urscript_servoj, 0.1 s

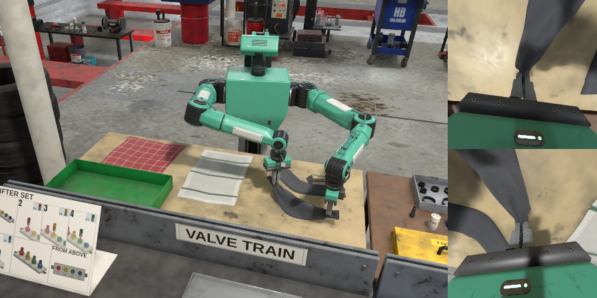R joints 100 5 -103 87 -79 79 61, 550 91 67, -1 0 -100, 33 -94 0, 4. L joints 91 35 -92 66 91 -89 -76, 741 297 67, 0 1 -100, -96 28 0, 4. Torso joints 542. Base. Camera 1993 -60 1094, -85 -5 -52, -6 100 1
servoj([1.7506, 0.0826, -1.8013, 1.5215, -1.3754, 1.3708, 1.0647]) # right
rq_move(245) # right
servoj([1.5863, 0.6180, -1.6066, 1.1543, 1.5815, -1.5500, -1.3189]) # left
rq_move(246) # left
set_torso([0.542])
set_base([0.000, 0.000, 0.0000])

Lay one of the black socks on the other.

servoj([1.7833, 0.0912, -1.8011, 1.6348, -1.3653, 1.3553, 1.1105]) # right
rq_move(255) # right
servoj([1.6023, 0.7479, -1.6103, 1.3764, 1.5966, -1.5648, -1.1749]) # left
rq_move(255) # left
set_torso([0.543])
set_base([0.000, 0.000, -0.0001])
